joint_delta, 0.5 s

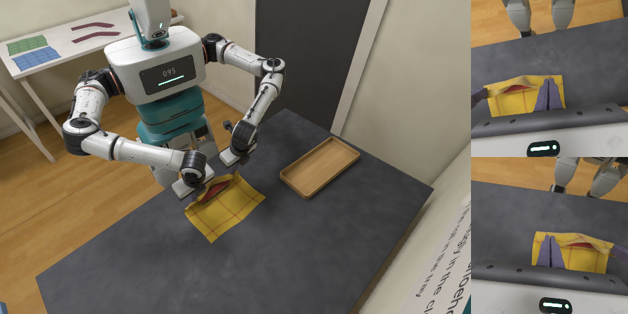R joints 98 20 -111 74 -66 88 -138, 466 -122 78, -30 -4 -95, -14 99 0, 2. L joints 89 18 -96 77 107 -91 66, 443 60 79, -30 -4 -95, -13 99 0, 2. Torso joints 342. Base. Camera 987 -241 836, -58 34 -74, 55 83 -5

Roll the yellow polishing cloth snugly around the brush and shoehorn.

R392326491105535652309498 L435379503175543398310498 B500500500
